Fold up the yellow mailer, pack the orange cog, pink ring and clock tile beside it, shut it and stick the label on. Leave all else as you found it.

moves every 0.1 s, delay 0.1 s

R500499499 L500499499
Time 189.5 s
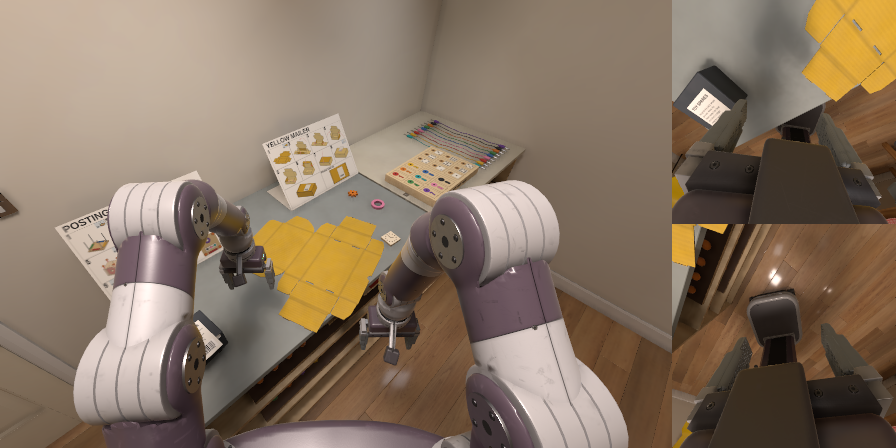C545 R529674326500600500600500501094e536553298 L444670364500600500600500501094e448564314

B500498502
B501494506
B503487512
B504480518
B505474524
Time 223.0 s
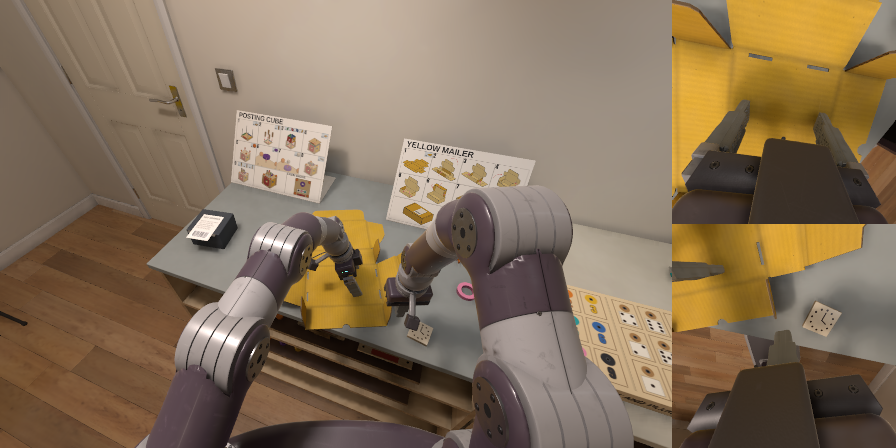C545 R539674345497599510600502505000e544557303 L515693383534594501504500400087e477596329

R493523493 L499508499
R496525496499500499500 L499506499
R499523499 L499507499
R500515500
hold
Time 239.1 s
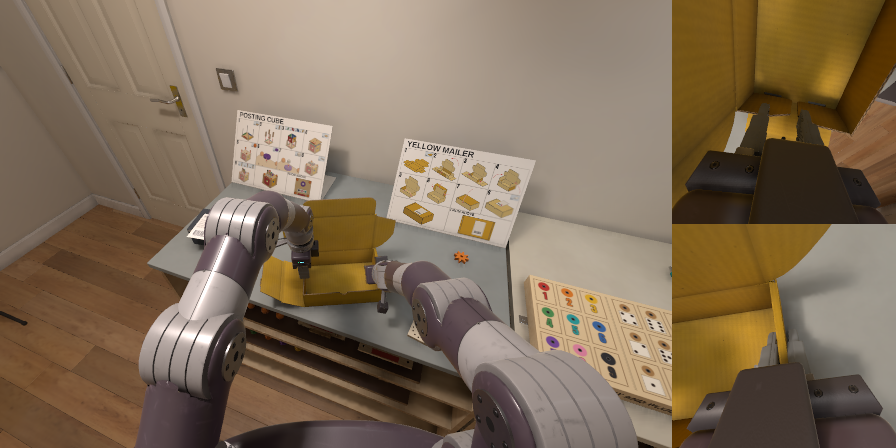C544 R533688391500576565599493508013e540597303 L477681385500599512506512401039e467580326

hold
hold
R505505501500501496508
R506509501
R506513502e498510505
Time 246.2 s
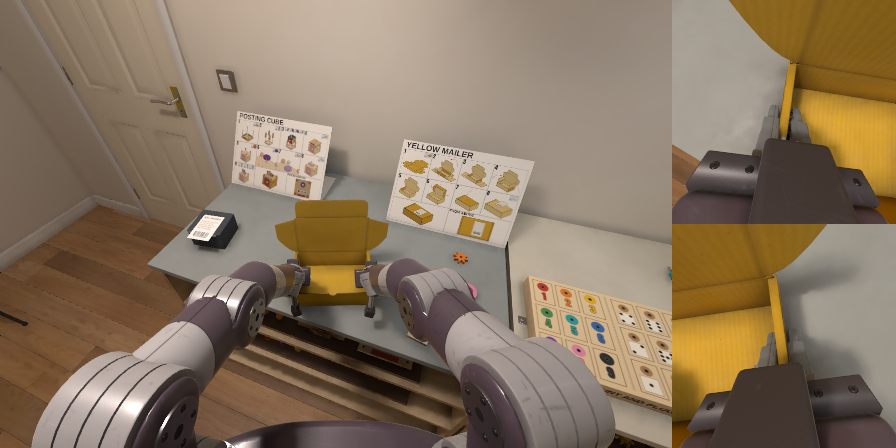C544 R526691389504577563600493503015e535597306 L469689388495576565600506501015e462596303

L498505500499498504493e504501505
L498505500499498503493e504502505
L498505500499498503493e504502504
Le504502504
hold
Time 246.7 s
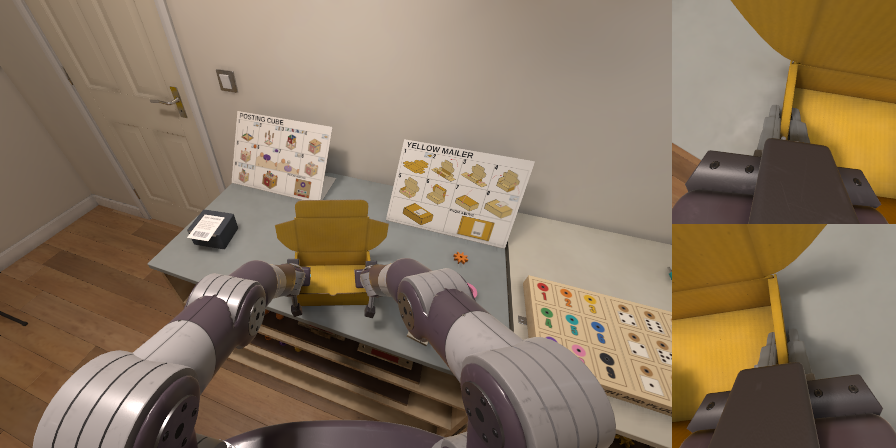C544 R526691389504577563600493503015e535597306 L469689388494576564600506502013e462596303

L498505500500499504508
L498509500
L498514501e505509508
L499516502499499502508e504510509
L499518502e504513507
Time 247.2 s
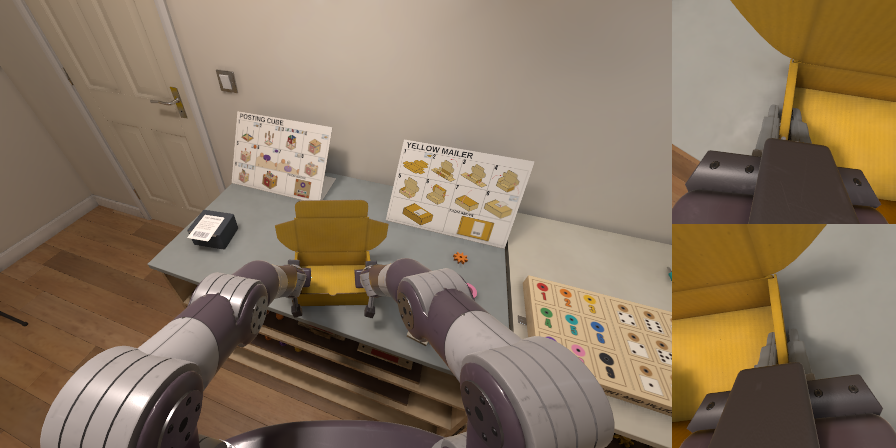C544 R526692389504577563600493503015e535597307 L469691388493576564600508502016e463596305

L499514503500498502508e503511506
L499514503e503512504
Le502513501
L499513504502499502510
R499500502 L499512504503499502504
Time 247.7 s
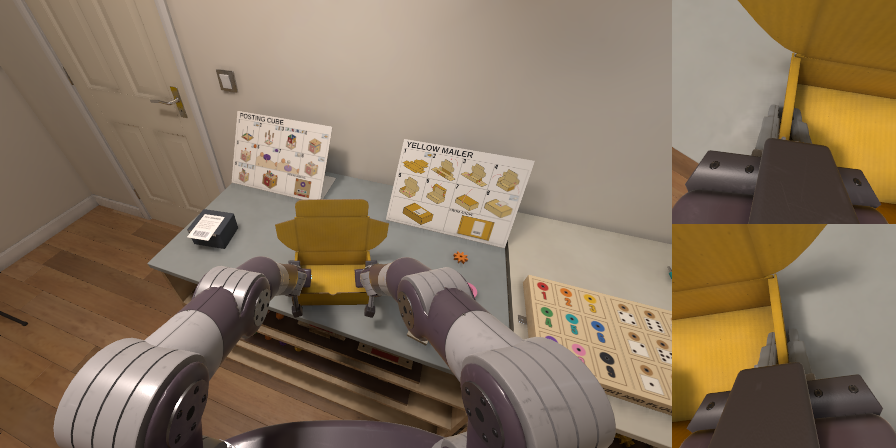C544 R526691389504577563600493502015e535596307 L469692389493578562600508501026e463596308

hold
hold
L499512504503498501500
hold
hold
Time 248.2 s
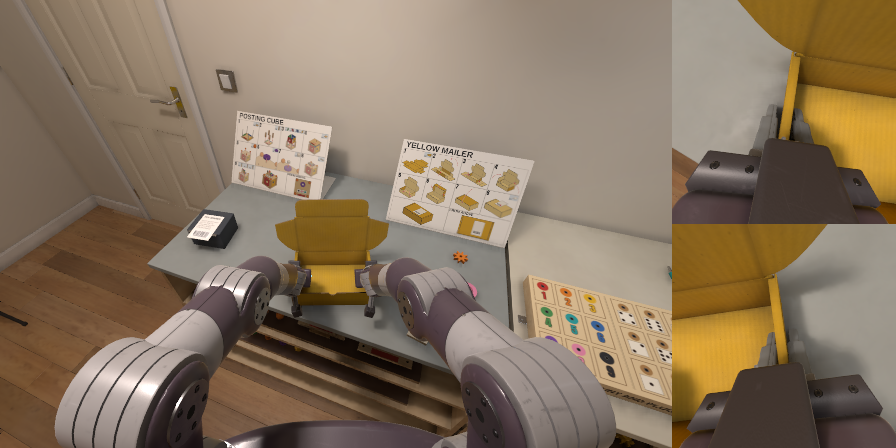C544 R526691389504577563600493502015e535596307 L469692389493578562600508501020e463596308

R500493502501501498521 L500498503502499502516
R500486502499501498525 L501485502501500502520
R501478502495501497500 L501475502498499501500
R501474498490502498500 L499471499492498501500
R501473497488502499500 L499472497488498501500
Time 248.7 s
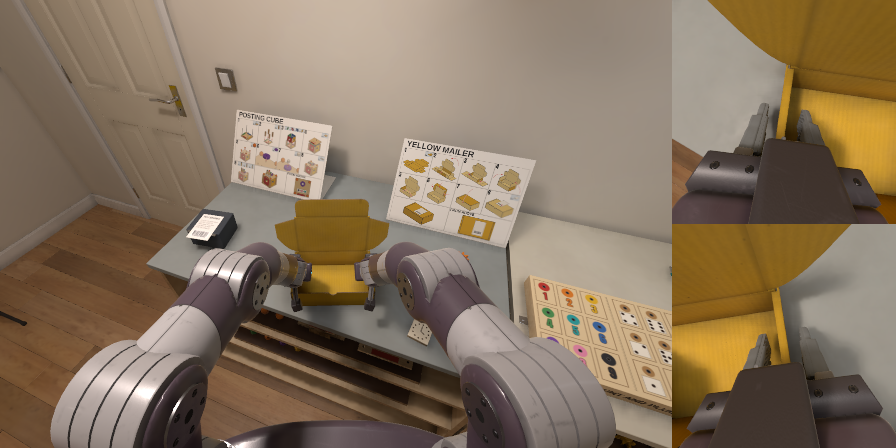C545 R526684389506581559600491501040e534589308 L469686387492581558600509500040e464589308

R501475497487501499500 L499474496487498500500
R502476496487501499500e497477515 L498476495487498500500e501468515
R509480494489501500540 L494476490488499499500
R525486491492501501500 L484474481488500495500
R541496491494501501500 L475474475489500492500
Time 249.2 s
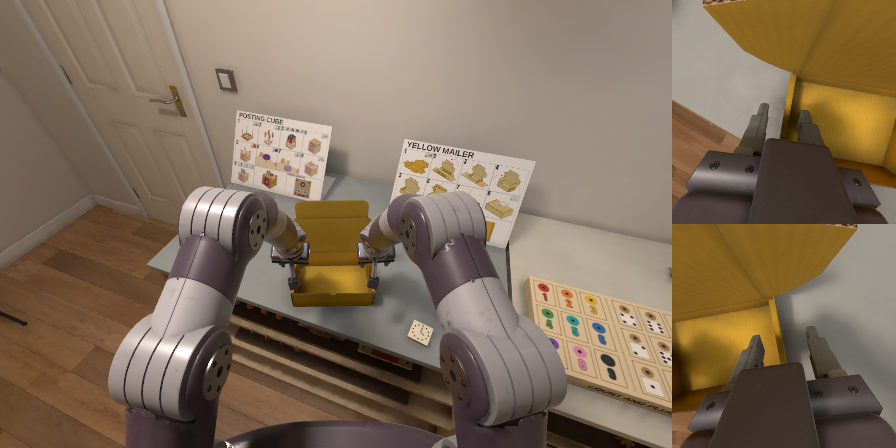C545 R529673386508592540600491501073e534570316 L467673384492592538600508501040e465569317

R547502493495500502500 L472473475489501491500
R548505494495500502500e529496510 L472473476489501491500e485490492
R548505494496500501500 L472473475489501490500
R547506493496500501500 L476476478492501491500
R547506493496500501500 L487486487
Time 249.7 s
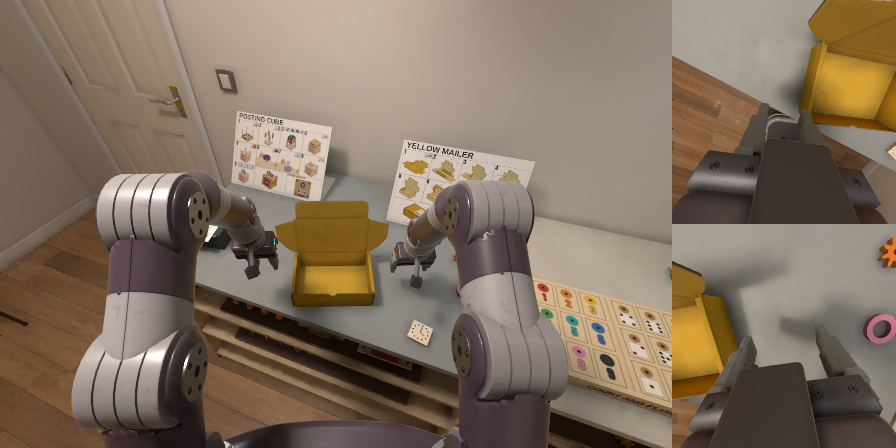C545 R555675383505595531600495501080e548567320 L452659372508598520600492499040e451557309

R547507493496500501500 L496496495498500499500
R548507494496500502500 L500499499
R547507493496500502500
R547506493496500501500
R546506493496501501500
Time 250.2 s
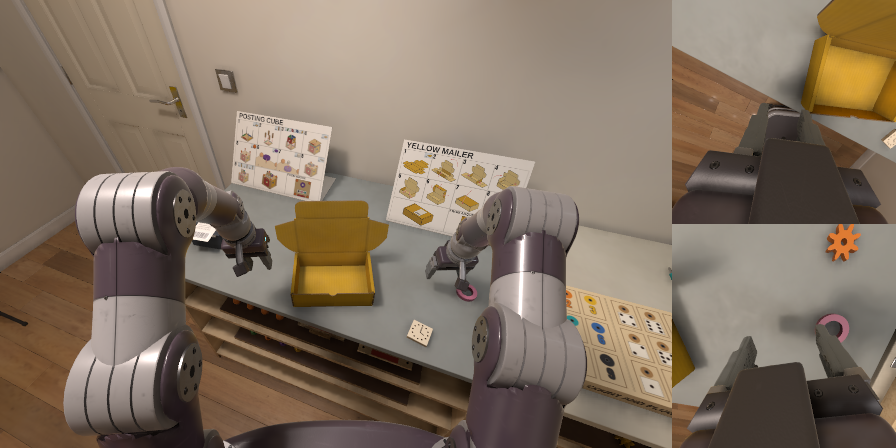C545 R581679379501597523600499502080e565572321 L450657370510598517599490500040e448556307

R546507493495501501500
R539506494496500500500
R521502496
hold
hold
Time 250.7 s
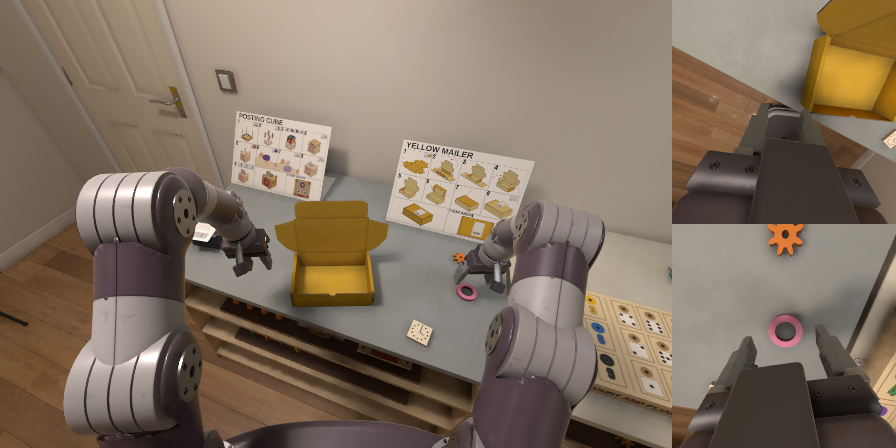C545 R599682377499598517600501501080e577579321 L450657370510598517599490500040e448556307

hold
hold
hold
L499499498
hold
hold
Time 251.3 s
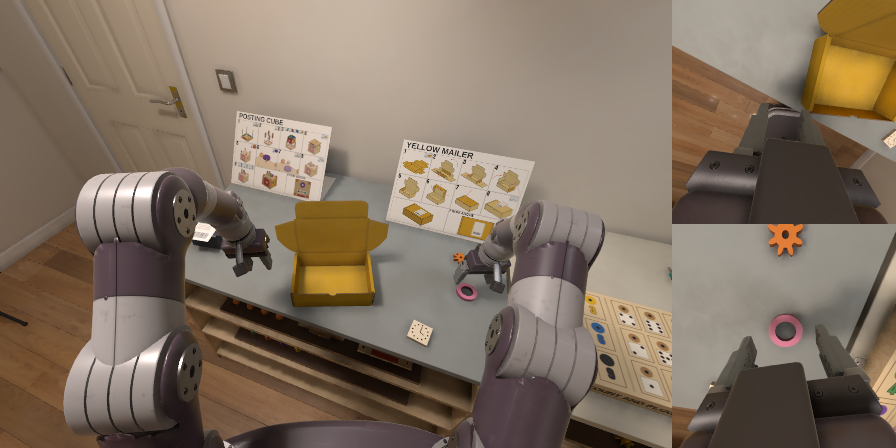C545 R599682377500598517600500501080e577578321 L450657370510598517599490500040e448556307

hold
R500517499 Le500505498
R500534499
R499531499
R499519499
